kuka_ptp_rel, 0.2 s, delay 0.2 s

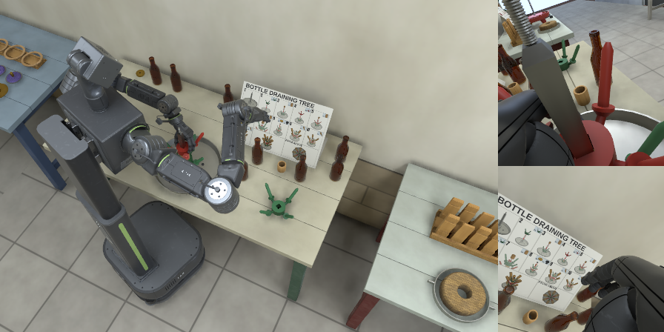R joints 138 86 -124 129 76 -72 45, 440 -330 436, 0 0 -100, 100 0 0, 81, tips 13 -10 103, 18 89 104, 3 90 105, -11 90 102, -24 88 86. L joints 39 34 -78 112 67 -50 4, 300 -37 149, -39 -13 -91, -34 94 0, 52, tips 10 -7 104, 19 -71 105, 5 -72 105, -8 -36 47, -18 -35 43. Torso joints 798. Base. Camera -283 -1038 1727, 38 39 -84, 70 -72 -1

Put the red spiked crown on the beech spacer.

L: GRIP(37.4)
L: SET_thumb({thumb_x 1.9, thumb_y 0.0, thumb_z -0.2})
